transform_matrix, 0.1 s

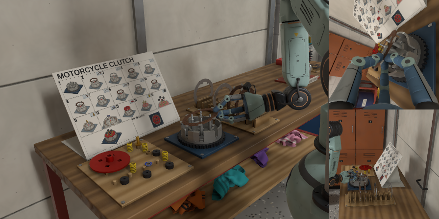R 392 -37 942, 72 66 -20, -15 -14 -98, 0, tips 0 -10 146, 6 4 145, -5 4 145. Base. Camera -214 694 1334, 72 -59 -37, -65 -75 -6
matrix: 0.678 -0.147 0.720 0.392 -0.735 -0.137 0.664 -0.037 0.001 -0.980 -0.201 0.942; gripper: 0.000; thumb: 0.000 -0.010 0.146; index: 0.006 0.004 0.145; middle: -0.005 0.004 0.145
base: 0.000 0.000 0.000

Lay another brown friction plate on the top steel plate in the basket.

matrix: 0.677 -0.148 0.721 0.392 -0.736 -0.138 0.663 -0.038 0.001 -0.979 -0.202 0.926; gripper: 0.004; thumb: 0.000 0.005 0.138; index: -0.011 -0.006 0.133; middle: 0.011 -0.007 0.134
